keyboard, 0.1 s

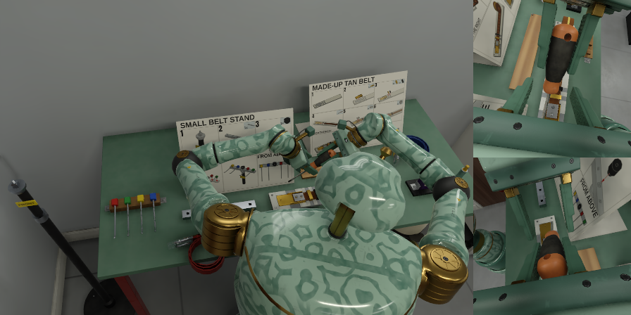R 325 992 778, -69 71 -13, -18 0 98, 33. L 284 1007 769, 65 75 12, 18 0 -98, 60. Base. Camera 1188, 2 79 62, 100 -3 0

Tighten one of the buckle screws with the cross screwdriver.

R> x33 L> a15 r5 s5 i1 l1 z8
